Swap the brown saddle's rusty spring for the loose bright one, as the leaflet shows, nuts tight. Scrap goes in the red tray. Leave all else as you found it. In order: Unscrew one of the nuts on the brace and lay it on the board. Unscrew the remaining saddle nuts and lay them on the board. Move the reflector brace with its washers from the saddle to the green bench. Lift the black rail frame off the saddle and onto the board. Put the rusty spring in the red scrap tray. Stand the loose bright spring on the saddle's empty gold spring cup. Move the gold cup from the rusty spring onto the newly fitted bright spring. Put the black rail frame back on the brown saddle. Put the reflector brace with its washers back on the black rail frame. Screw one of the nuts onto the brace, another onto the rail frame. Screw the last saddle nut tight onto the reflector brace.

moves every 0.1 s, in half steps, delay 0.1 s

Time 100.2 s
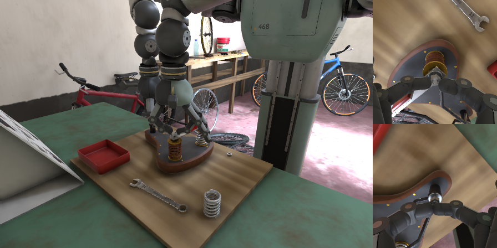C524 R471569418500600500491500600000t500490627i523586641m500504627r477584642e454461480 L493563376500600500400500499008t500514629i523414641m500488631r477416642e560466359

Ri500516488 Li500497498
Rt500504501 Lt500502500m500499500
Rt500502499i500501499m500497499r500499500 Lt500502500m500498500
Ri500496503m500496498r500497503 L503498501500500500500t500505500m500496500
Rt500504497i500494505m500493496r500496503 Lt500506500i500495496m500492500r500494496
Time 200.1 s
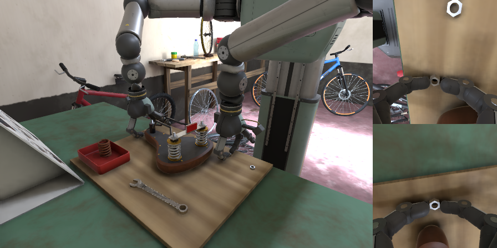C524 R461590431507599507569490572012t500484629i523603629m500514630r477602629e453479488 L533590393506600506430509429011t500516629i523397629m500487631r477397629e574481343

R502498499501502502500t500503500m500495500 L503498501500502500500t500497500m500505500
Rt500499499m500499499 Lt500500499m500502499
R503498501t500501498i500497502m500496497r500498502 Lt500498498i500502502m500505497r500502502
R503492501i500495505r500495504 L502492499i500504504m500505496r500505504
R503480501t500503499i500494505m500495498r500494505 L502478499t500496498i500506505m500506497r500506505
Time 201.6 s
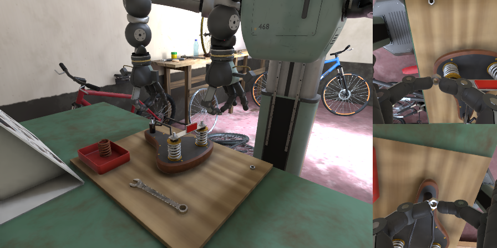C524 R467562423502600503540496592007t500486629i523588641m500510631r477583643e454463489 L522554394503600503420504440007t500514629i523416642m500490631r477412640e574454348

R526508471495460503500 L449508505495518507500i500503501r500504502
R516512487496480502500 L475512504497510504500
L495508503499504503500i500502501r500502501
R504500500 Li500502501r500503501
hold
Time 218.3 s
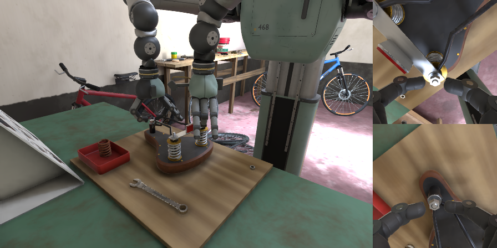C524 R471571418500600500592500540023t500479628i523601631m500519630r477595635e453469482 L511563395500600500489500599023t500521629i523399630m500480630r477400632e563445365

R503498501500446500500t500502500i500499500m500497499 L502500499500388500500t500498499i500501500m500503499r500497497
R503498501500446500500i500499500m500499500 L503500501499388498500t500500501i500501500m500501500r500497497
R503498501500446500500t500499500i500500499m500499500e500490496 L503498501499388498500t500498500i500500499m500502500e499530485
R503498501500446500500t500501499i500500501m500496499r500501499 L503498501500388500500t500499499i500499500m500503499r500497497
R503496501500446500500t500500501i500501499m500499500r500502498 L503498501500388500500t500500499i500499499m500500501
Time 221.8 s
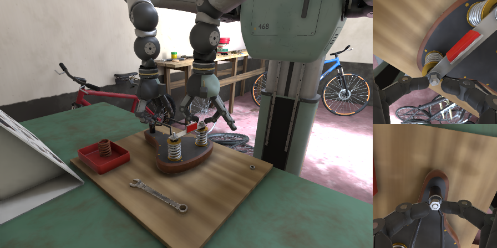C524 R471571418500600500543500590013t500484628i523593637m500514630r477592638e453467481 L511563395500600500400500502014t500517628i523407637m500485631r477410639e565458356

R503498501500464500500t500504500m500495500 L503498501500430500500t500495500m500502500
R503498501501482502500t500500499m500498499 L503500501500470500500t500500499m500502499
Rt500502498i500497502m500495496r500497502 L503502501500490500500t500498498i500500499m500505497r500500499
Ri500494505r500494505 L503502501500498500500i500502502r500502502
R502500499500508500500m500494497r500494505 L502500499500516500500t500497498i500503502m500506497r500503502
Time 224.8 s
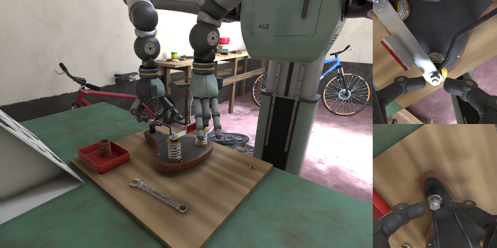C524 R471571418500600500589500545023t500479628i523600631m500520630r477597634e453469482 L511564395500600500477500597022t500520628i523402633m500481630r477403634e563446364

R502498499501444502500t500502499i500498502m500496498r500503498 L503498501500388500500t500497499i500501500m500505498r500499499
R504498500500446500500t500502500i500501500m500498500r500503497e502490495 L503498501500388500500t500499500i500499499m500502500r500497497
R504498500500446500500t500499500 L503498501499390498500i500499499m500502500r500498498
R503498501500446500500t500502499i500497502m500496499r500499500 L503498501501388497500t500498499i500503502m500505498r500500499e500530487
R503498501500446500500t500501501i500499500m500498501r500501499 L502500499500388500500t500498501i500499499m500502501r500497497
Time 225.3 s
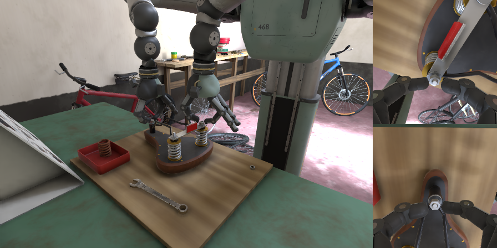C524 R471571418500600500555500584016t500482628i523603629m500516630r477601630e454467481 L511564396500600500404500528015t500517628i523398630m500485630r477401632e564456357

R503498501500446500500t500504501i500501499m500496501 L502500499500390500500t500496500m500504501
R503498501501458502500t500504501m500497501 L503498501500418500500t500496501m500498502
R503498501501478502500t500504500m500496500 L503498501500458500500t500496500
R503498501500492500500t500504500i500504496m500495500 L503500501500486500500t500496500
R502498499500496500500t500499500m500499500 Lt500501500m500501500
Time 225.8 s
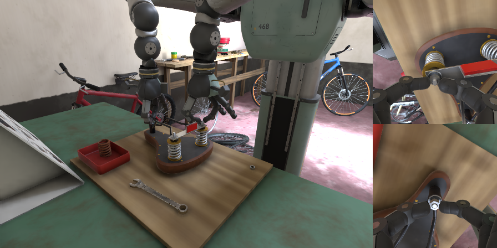C524 R471571418500600500517500599009t500486629i523599632m500512631r477602629e454466481 L511564395499600500413499450010t500513629i523398629m500486631r477402633e565462354

R502498499500504500500t500501499i500502498m500496498r500499501 L504500500500512500500t500499499i500502502m500506498r500497497
R504500500500516500500t500502498i500500499m500495497r500495504 L504500500500530500500i500505504m500507497r500499499
R504500500500530500500t500503498i500499501m500494497r500494505 L503500501500558500500i500506505r500501500
R502498499500542500500i500499501r500494505 L503500501498586501500t500497499i500506505r500501501e495472516
R502500499500552500500r500495504 L503498501499604503500i500505504
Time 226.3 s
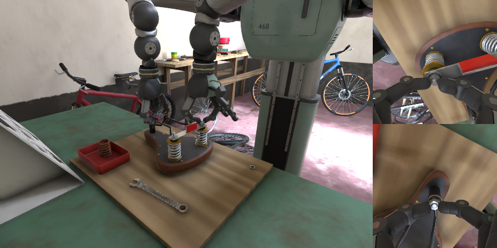C524 R471571418500600500527500596008t500486629i523597634m500511630r477599632e454466481 L511564395500600500405500470008t500513628i523401632m500487630r477403634e565461355

R502500499498554501500i500499500r500494504e501500497 L503498501501606502500i500506504r500499499
R502498499498554501500i500499500 L503500501500606500500
R502498499500554500500 L503500501500608500500
R502500499500554500500i500496503r500498501 L503500501501610502500t500497498i500503502m500506497r500502502
R502500499500554500500t500503499i500495504m500493497r500497502 L504500500499608503500t500496498i500504503m500507497r500505503e496466522
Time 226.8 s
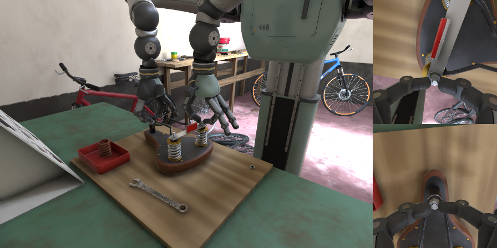C524 R471571418500600500569500572007t500486629i523595635m500511630r477592637e454467481 L511563395500600500422500563008t500513629i523409637m500487630r477404635e564452359

R502500499500552500500t500504498i500494504m500492496r500496503 L504500500499600503500
R502500499498546501500i500494504 L503500501500590500500t500495497i500505503m500508496r500504503
R503500501498532501500t500502499i500499500m500496498r500499500 L502500499500566500500t500498499i500501500m500504499r500499500
R503500501500516500500t500499500i500504498m500499500r500502498 L502500499501532502500t500501500i500498498m500501500r500497498
R502500499502492499500m500501500 L503500501501482502500m500499500
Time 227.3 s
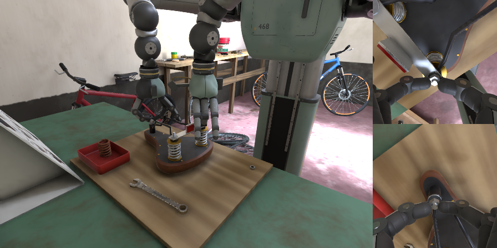C524 R471571418500600499593501536007t500486629i523589640m500511630r477588640e453469482 L511563395500600500497500600008t500513629i523414641m500487630r477408638e563445365

R502500499502464499500t500500499i500503498m500500501 L503500501500430500500t500500501m500501500
R500500500500450500500t500499500m500501500 L502500499499398498500t500501500m500499500
R501498502501446502500i500501499m500501500 L502500499500390500500m500499500r500498498
R501498502501444502500t500498501i500501499m500502500 L502500499500388500500t500502500m500498500r500498498e502532481
R503498501500446500500m500502500e502490495 L503500501502390499500t500502500m500498500
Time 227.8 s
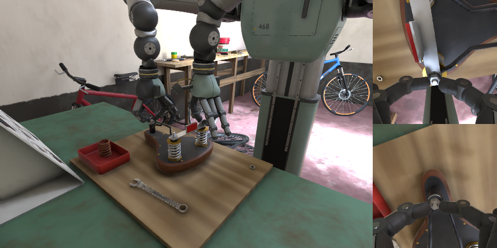C524 R471571418500600500578500563010t500486628i523593637m500513631r477590638e453468481 L511564395499600500439500579010t500514629i523410638m500486630r477411640e564451360

R504498500500446500500t500498500m500502500 L503498501499390498500t500502500r500497498
R504498500500446500500t500501500i500506495m500501500r500506496 L503498501499390498500t500500501i500492495m500500501r500488491
R503498501500446500500t500504500i500509493m500496500r500512491 L502498499500392500500t500496500i500487491m500504500r500485488
R503498501500446500500t500505500m500495500 L502498499500390500500t500495500m500505500r500486489
R503498501500458500500t500505500i500505496m500495500 L503498501500416500500t500495500m500505500
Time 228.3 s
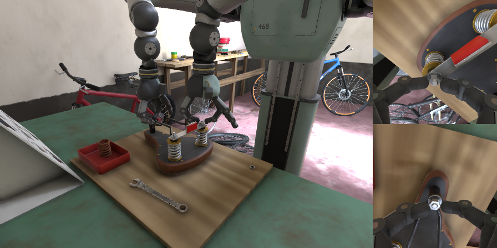C524 R471571418500600500537500593012t500485629i523598633m500514631r477595635e454466481 L511564395500600500401500489012t500515629i523404634m500485631r477406637e565459355

R503500501500478500500t500499500m500499499 L503500501500458500500t500500499m500502498
R503500501500492500500t500501498i500499500m500495497r500501500 L503500501500486500500t500498498i500502501m500506497r500499499
Rt500502498i500497503r500499502 Li500504503r500503502
R503500501500504500500i500495504r500496503 L503500501500512500500i500505505r500504504
R503500501501514502500i500494505r500494505 L503500501500530500500t500497498i500506504m500506497r500505504
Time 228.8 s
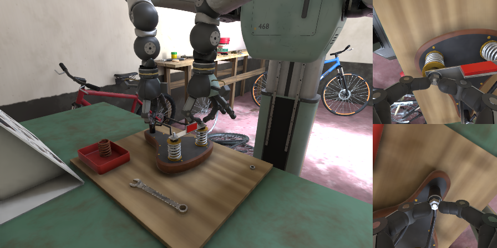C524 R471571418500600500516500599008t500486629i523601630m500512630r477603629e454466481 L511564395499600500414499450009t500513629i523400631m500487631r477399631e565463354

R503500501500530500500r500495504 L503500501500558500500i500506505m500507497r500506505e496480511
R503500501500544500500i500495504r500494504e499502498 L503500501500586500500t500496498i500506505r500506505
R503498501500552500500i500496503r500494505 L503500501498602501500t500495498i500506504m500508496r500507505
R502500499500554500500 L503500501499606503500t500495497i500507504m500509495r500504503
R502500499498554501500t500503498m500495498r500496503 L504500500501606502500t500494497i500504502m500510495
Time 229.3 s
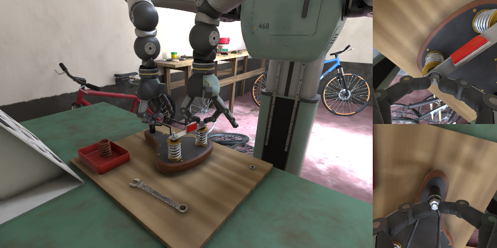C524 R471571418500600500545500589007t500487629i523594636m500512630r477594636e453467481 L511564395500600500400500509009t500513629i523407637m500487630r477407637e564457357

R502498499498554501500i500498501r500498501 L502500499501608502500i500506504r500503502
R503498501500554500500e501500497 L503500501500606500500i500507504
R502500499500554500500t500504498i500497502m500494498r500498501 L503500501498608501500e494468528
R502500499500550500500i500495503m500493497r500496502 L504500500499600503500i500504502m500511495r500503501
R502498499500544500500t500505498i500495503r500495503 L503502501501588502500i500503501m500510495r500502501
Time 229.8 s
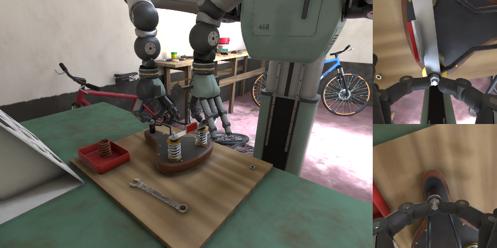C524 R471571418500600500583500556007t500487628i523591638m500512630r477591638e453468482 L511563395500600500454500589008t500513629i523417643m500487631r477411640e564449362

R502500499500532500500t500502499i500499501m500497499r500499501 L503500501500564500500t500497499i500501500m500505498r500501500
R502500499498516501500t500500499i500503498m500500499r500503498 L503500501500532500500t500501500i500499499m500501500r500498499
Rt500499500m500501500 L503502501500512500500m500499500
R503500501500500500500t500498500
Rm500501500 Lt500502500i500499500m500498500
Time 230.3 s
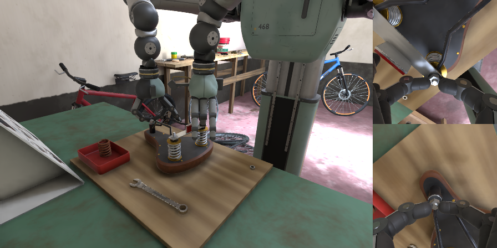C524 R471571418500600499594500534008t500487628i523590639m500512630r477589639e453469482 L511564395500600500502500600009t500514629i523419643m500487630r477412640e563445365

R503498501t500497500m500502500 Lt500503500m500498500
Rt500494500i500502499m500507500r500502499 Lt500507500i500497499m500494500r500498499
Rt500494500i500507495r500507496 Lt500507500i500489494m500494500r500492495
Ri500509494m500505501r500508494 Lt500505500i500487491m500496500r500490493
Ri500508493r500508494 Li500488492r500491492
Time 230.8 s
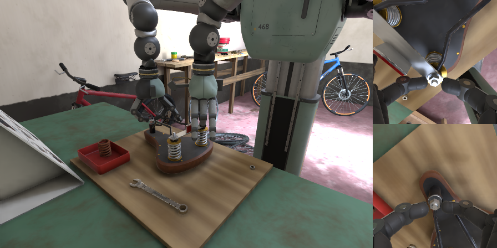C524 R471571418500600500594500534018t500482628i523593637m500517630r477593637e453469482 L511564396500600500502500600019t500519629i523414641m500482630r477409638e563445365

Ri500506495r500506495 Lr500493494
R503498501500484500500 L502498499500468500500i500494495r500495495
R503498501500462500500t500502501i500503498m500499500r500502498 L502498499500422500500t500498501i500493494m500501500r500496497
R502498499501450502500t500504501m500496500 L504498498500396500500t500495501m500504500
R504498498501446502500t500502500i500499500m500497499r500499500 L504498498500390500500t500498500m500502499e503530479
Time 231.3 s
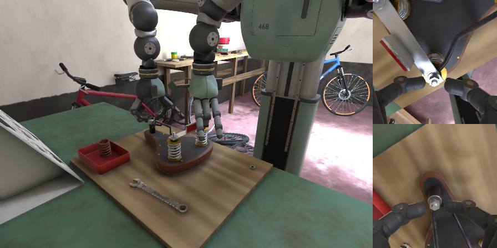C524 R471571418500600500588500547022t500479628i523602630m500519631r477602630e453469482 L511564396500600500474500597023t500521629i523402633m500481630r477399630e563447363

R504498500500444500500t500499500i500499500m500499500r500501499 L503498501500388500500t500501500m500501500
R503498501500446500500t500499500i500500499m500499500 L501498502502386499500t500498500m500502500
R503498501500448500500t500502499i500501500m500496498r500500501 L503498501502388499500t500499499m500503499
R503498501501446502500t500501500i500501499m500498500r500501500e501490493 L503498501499388498500t500501500i500499499m500500501
R503498501501446502500t500505500i500501500m500495500 L503498501499390498500t500498500m500502501
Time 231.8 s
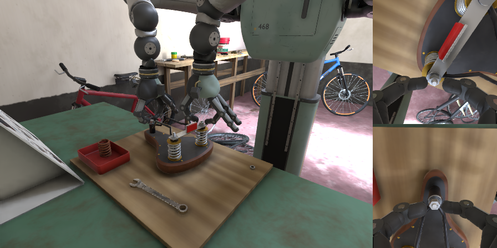C524 R471571418500600500555500584017t500481629i523602629m500516630r477603629e453468482 L511564395499600501403499526017t500518629i523398630m500484630r477397629e565456357

R503498501500446500500 L503500501499390498500t500496500m500504501
R503500501500460500500t500504500m500496500 L503500501500418500500m500505500
R502498499500480500500t500504500m500495500 L502498499500462500500t500495500m500506500
R502498499500490500500t500504500m500501500r500501499 L504498498500488500500t500496500m500500499
Rt500500499i500499501m500498499 Lm500500499
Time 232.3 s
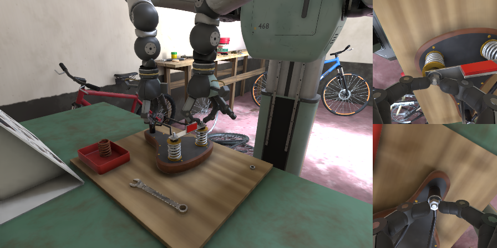C524 R471571418500600500518500598009t500485629i523603629m500512631r477601630e454466481 L511564395500600500413500450010t500515629i523399630m500487631r477398629e565463354

R503500501500506500500t500501498i500497502m500495497r500499501 L503500501500512500500t500501500m500503499
R503500501500516500500i500496504m500494497r500497502 L503500501500532500500t500499498i500500499m500507497r500501501e497486508
R503498501500530500500t500502499i500496504r500497503e502498495 L503500501500562500500i500502502m500508497r500503503
R504498500500544500500i500494505m500494498r500497503 L503500501499590503500i500503503m500507497r500505504
R504498498500552500500i500496503r500495504 L502500499501602502500i500502502
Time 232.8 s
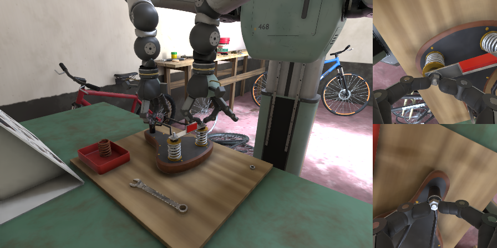C524 R471571418500600500528500596008t500486628i523600632m500511630r477598633e454466481 L511564395500600500404500472009t500514628i523401632m500488631r477398630e565460355

R502498499500554500500t500503498i500497502m500494497r500496503 L502500499500606500500t500497498i500502502r500504503
R502500499500554500500t500504498i500499500m500493496 L502498499499608503500i500503502m500507497r500506504
R502500499500554500500m500492496r500499500 L503500501499610503500t500496498i500504503m500508496r500506505
R502498499500554500500t500505498i500501499m500491496 L503500501501608502500i500504503m500509496r500507505e493466526
R502500499498554501500i500502499m500490495r500501499 L503500501500608500500t500495497i500506504m500510495r500507504
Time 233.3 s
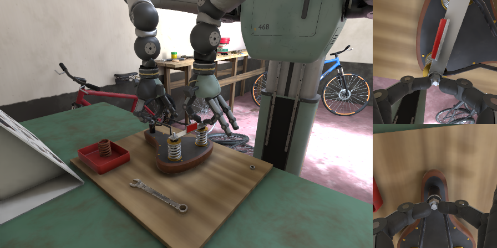C524 R471571418500600500570500571007t500486628i523590639m500511630r477591639e453468482 L511564395499600500423500564009t500514628i523405636m500488631r477406636e564453359

R502500499498550501500t500506497i500501499m500489494r500501499 L503500501500600500500i500506504r500504503
R502500499500544500500t500505497i500502499m500490495r500503498 L503500501501588502500r500504502
R502500499500530500500t500502499i500501500m500495498r500502499 L503500501501564502500t500498499i500499500m500505498r500500501
R502500499500514500500t500499500i500501499m500500501r500502499 L503500501500530500500t500501500i500496498m500501500r500499499
R502500499500488500500m500501500e500494496 L503500501500476500500m500499500
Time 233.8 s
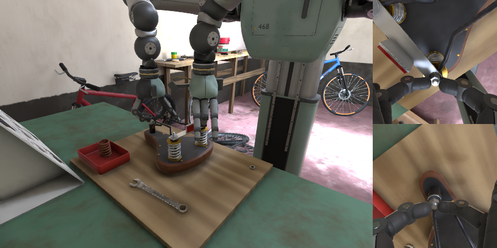C524 R471571418500600500593500536007t500486629i523588641m500511630r477588641e453469482 L511564395500600500497500600008t500514628i523411640m500488631r477413641e563445365

R500500500500462500500t500500499i500499501m500499500 L503500501500424500500m500501500
R501500502501448502500t500499500i500501500m500501500 L503500501500396500500m500499500
R503500501501444502500t500498500m500501500 L503500501500390500500t500502500i500498499m500499500
R503498501500444500500t500497500m500503500 L501498502499388498500m500497500
R503498501500446500500 L501498502499390498500t500501500
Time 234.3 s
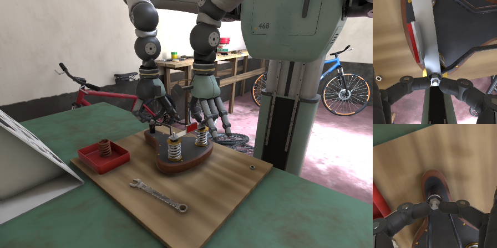C524 R471571418500600500577500564010t500485628i523589640m500512631r477589640e453468482 L511564395499600500438499578011t500515628i523409638m500487631r477411639e564451360

R501498502500444500500t500499500e503490492 L503498501500390500500
R503498501501446502500t500501501i500510493m500499500r500509493 L504498498500390500500t500499501i500493494m500501500r500491493
R504498500501446502500t500505501i500515488m500495500r500514489 L504498498501388497500t500496501i500490492m500505500r500487490e503528487
R504498500500446500500 L503498501501390497500t500495501
R503498501500460500500t500505500m500495500 L503498501500422500500t500495500m500503499
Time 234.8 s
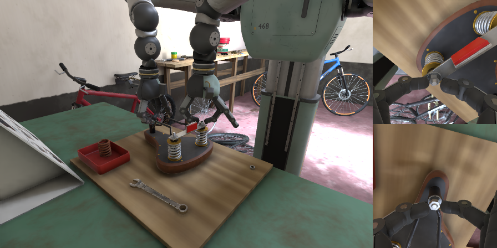C524 R471571418500600500536500593012t500484629i523593637m500514631r477593637e454466481 L511564395500600501401500486012t500516629i523403634m500486631r477404635e565460355

R503498501500480500500t500500499m500498499 L503500501498462501500t500501500
R503500501500492500500t500502498i500503498m500495497r500500499 Lt500499498i500501501m500506497r500501501
Ri500500499m500495496r500497502 L503500501500498500500t500498498i500503503m500506497r500504504
R502500499500506500500t500503498i500498501m500494497r500496503 L502500499500512500500i500505504r500506505
R502500499500516500500i500496503r500495504 L502500499500532500500t500497498i500505504m500506497
